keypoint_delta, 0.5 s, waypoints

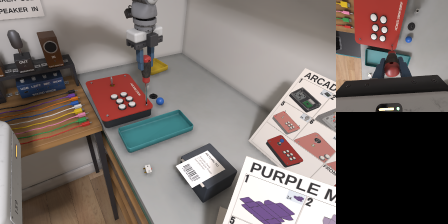R -58 331 651, 0 100 1, 71 -1 71, 31. Base. Camera 554, 4 63 77, 100 -6 0

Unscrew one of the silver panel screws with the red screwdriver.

R499501499551500498450500504 B500500500
